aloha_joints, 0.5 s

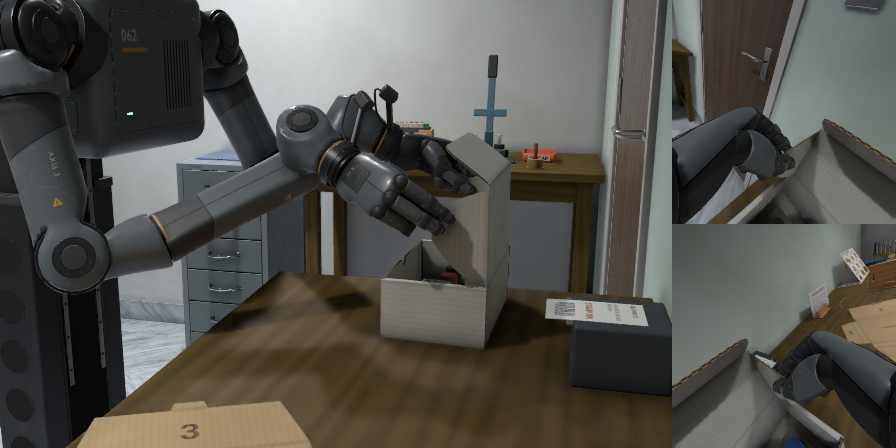R joints 12 9 -40 109 -38 -77 125, 593 -52 971, 72 40 -56, 48 -88 0, 0, tips 18 40 123, 24 56 125, 6 53 123, -14 43 56. L joints 7 29 -35 121 -27 -78 130, 580 174 973, 75 -33 -58, -41 -91 -1, 0, tips 18 -39 124, 24 -55 124, 6 -52 125, -14 -43 56. Torso joints 657. Base. Camera 870 -1020 1192, -39 89 -22, 92 40 -1
[0.126, 0.502, -0.604, 2.116, -0.474, -1.365, 2.264, 0.00, 0.018, -0.039, 0.124, 0.024, -0.055, 0.124, 0.006, -0.052, 0.125, -0.014, -0.043, 0.056, 0.216, 0.153, -0.705, 1.903, -0.671, -1.350, 2.186, 0.00, 0.018, 0.040, 0.123, 0.024, 0.056, 0.125, 0.006, 0.053, 0.123, -0.014, 0.043, 0.056, 0.657, 0.000, 0.000, 0.000]

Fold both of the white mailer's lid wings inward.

[0.074, 0.577, -0.539, 2.155, -0.375, -1.248, 2.214, 0.02, 0.018, -0.036, 0.124, 0.024, -0.058, 0.124, 0.006, -0.055, 0.125, -0.013, -0.043, 0.056, 0.197, 0.234, -0.669, 1.968, -0.561, -1.280, 2.121, 0.02, 0.018, 0.037, 0.124, 0.024, 0.059, 0.125, 0.006, 0.056, 0.123, -0.013, 0.043, 0.056, 0.657, 0.000, 0.000, 0.000]
